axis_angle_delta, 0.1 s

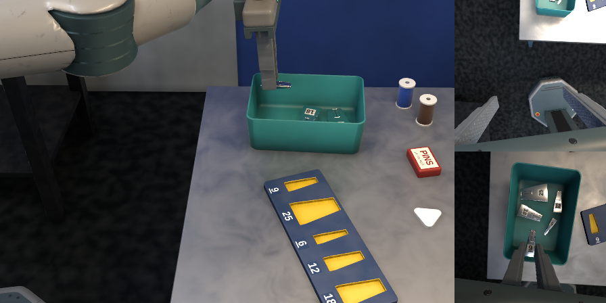R 745 87 962, 7 -2 -100, -26 -96 0, 19. L 482 202 1154, 0 0 -100, 0 -100 0, 128. Camera 596 -827 1600, 5 75 -66, 99 -11 -5

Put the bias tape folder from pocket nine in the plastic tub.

right position: 0.2 -0.1 -4.2; rotation: -0.67 0.74 -0.10 0.1; gripper: 1.2
left position: 0.0 0.0 0.0; rotation: 0.78 -0.62 -0.01 0.1
